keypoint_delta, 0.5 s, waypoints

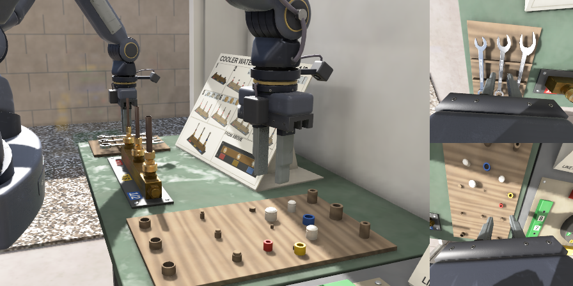R 86 212 645, 0 100 0, 58 0 -82, 36. L -251 297 1274, 0 100 0, 35 0 -94, 25. Base. Camera 1131, 0 26 97, 100 -1 0

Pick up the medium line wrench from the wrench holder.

R500500500 L500531502500501499500501499 B500500500
